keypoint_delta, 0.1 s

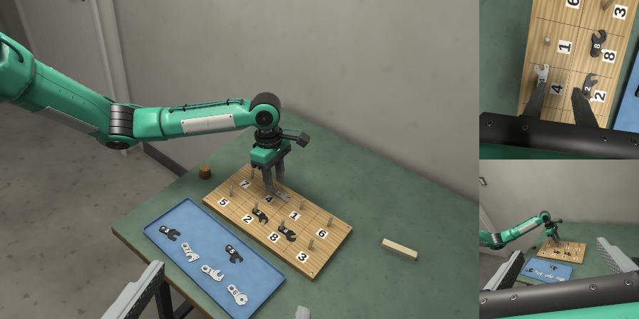R 2 276 136, 31 26 91, 95 -3 -32, 110. L 133 703 682, 21 96 -18, -63 0 -77, 39. Camera 1617, 4 68 74, 100 -6 0

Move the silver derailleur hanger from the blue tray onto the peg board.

R500500499500500501500500501 L470499457498500501497500503
